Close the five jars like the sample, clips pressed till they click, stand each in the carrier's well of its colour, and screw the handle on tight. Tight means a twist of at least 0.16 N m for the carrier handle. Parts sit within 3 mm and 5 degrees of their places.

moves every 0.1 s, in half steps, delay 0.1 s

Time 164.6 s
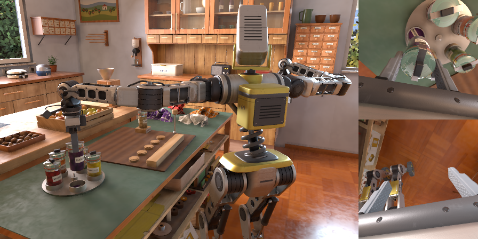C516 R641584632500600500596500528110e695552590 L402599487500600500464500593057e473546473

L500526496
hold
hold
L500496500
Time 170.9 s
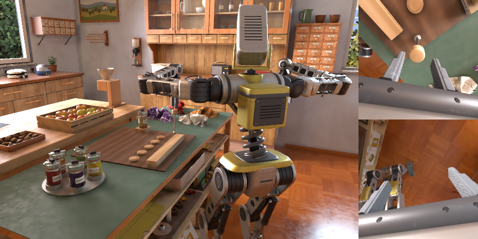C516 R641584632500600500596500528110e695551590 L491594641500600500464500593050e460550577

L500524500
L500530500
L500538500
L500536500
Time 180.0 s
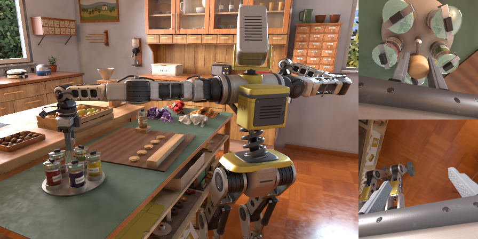C516 R641584632500600500596500528110e695551590 L391602503500600501501499600032e461542485

L500504498498608500500
L500504498498610500500
L500504498498610500500
L500504498498608502500
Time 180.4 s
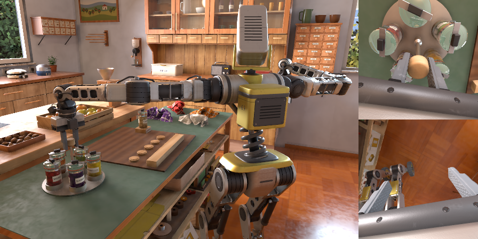C516 R641584632500600500596500528110e695551590 L391602503500600501574499568032e461543485

L500504498498608502500
L498504498498610502500
L498504498498610502500
L498504498498608502500
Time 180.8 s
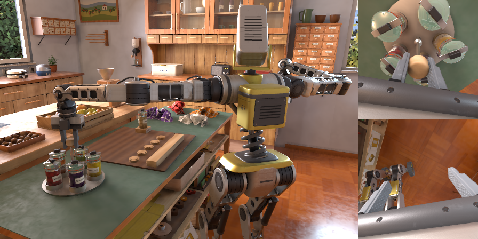C516 R641584632500600500596500528110e695551590 L392602503500600501600500492032e461543485

L498504498498608502500
L498504498500610502500e502508496
L498504498500610502500
L498504498500608500500
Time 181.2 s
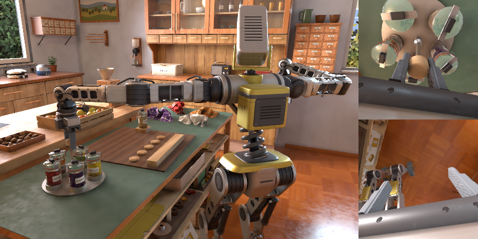C516 R641584632500600500596500528110e695551590 L392602503500600500562500422032e461544485

L498504498500600500500
L498504498500564500500
hold
hold
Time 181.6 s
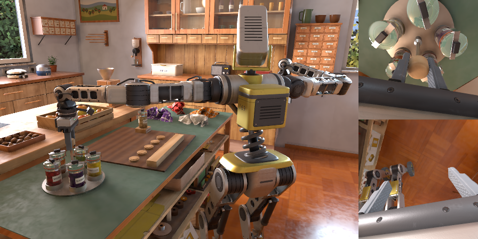C516 R641584632500600500596500528110e695551590 L391602503500600500509500400032e461545485

hold
L498504498500502500515
L498504498500502500509
hold
hold
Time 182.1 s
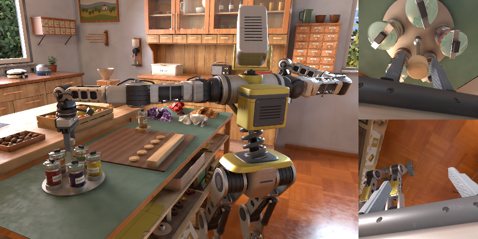C516 R641584632500600500596500528110e695551590 L391602503500600500508500400041e461545485

L502498502500476500500
L500500502500434502500
L500500500500406502500
L500500498500398500500
